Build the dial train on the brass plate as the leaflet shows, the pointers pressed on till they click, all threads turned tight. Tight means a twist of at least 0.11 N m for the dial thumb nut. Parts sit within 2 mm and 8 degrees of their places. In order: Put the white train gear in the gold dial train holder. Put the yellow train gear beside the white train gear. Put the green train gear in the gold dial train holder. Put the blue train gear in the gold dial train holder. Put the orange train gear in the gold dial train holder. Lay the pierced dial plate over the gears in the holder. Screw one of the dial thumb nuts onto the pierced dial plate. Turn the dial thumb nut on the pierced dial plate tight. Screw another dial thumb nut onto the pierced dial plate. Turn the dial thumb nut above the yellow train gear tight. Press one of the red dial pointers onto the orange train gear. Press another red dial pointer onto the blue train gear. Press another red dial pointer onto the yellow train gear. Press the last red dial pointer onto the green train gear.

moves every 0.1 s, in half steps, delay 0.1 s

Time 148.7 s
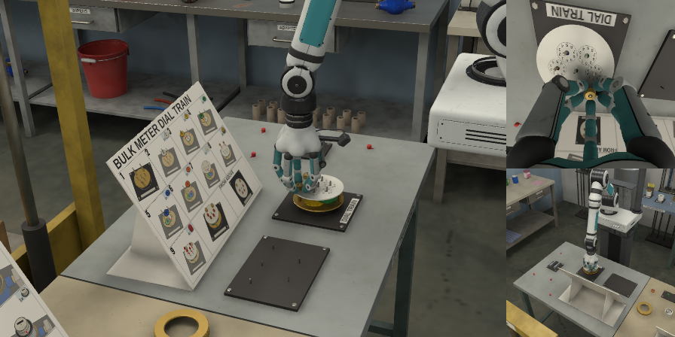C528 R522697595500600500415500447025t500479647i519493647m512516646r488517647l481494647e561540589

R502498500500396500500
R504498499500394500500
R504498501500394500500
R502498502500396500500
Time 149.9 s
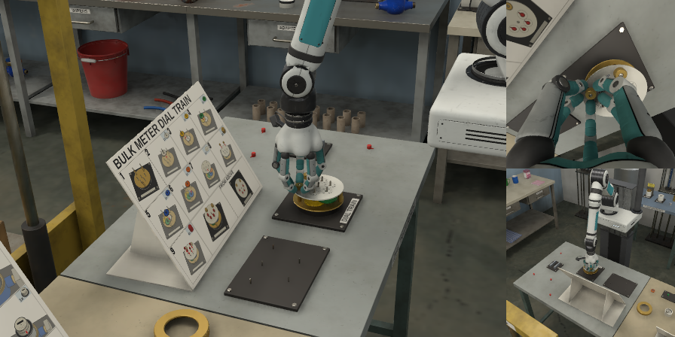C528 R522697595500600500594500466025t500479647i519493647m512516646r488517647l481494647e561540589

hold
hold
Rt500502500i498501500m499499500r501498500l501501500
R502498500500510500500t500505500i495502500m497496500r503495500l505502500
R502498500500546500500t500505500i495502500m495494500l508503500
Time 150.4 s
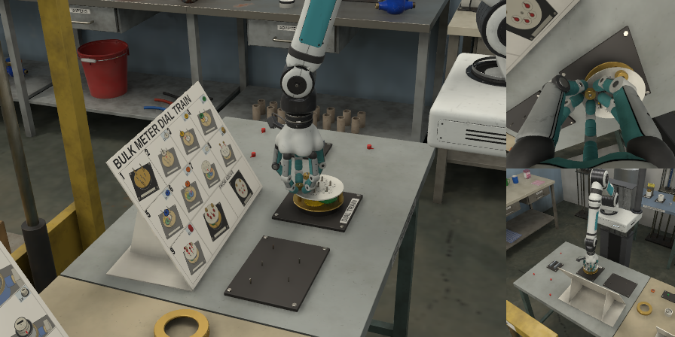C528 R522697595501600500594500465022t500481647i518494647m512515646r489515647l482494647e561540589

R502498502500584502500t500505500i494502499m497496500r504495499l505501500
R502498502500602502500t500505500i499501500m497496500r504495500l505502500
R502498502500604500500t500502499i496502498m498498498r502497498l504500498
R502498502500604500500t500505496i492504495m495494495r505493495l509502494
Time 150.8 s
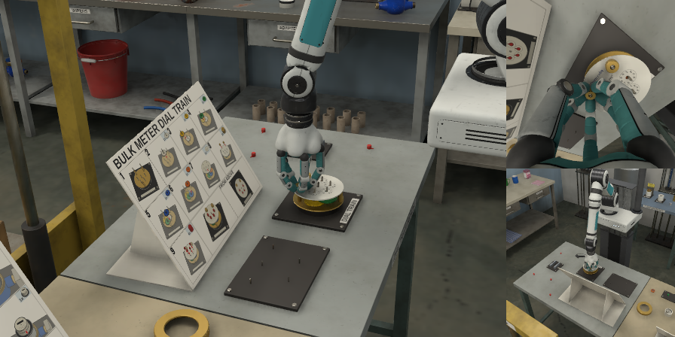C528 R522697595500600500558500418015t500485648i515494648m509512647r491512648l485496648e561540589

R504500501500606500500t500508494i487505492m492490492r507490491l513503491
R504498499500606500500r507490493l513503493
R502498502500606500500t500507496m493491494
R502498502500604502500i489505494l512502494
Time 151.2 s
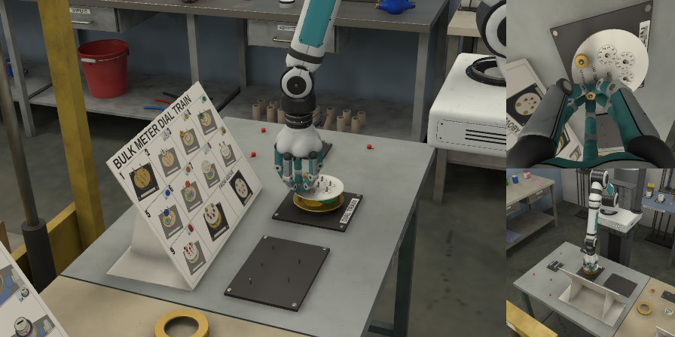C528 R522697595501600500473500404013t500485646i514495646m508512646r492512646l486496647e561541589

R504496499500604502500
R504496499500606500500r506490494
R502498502500606500500
R502498502500604500500
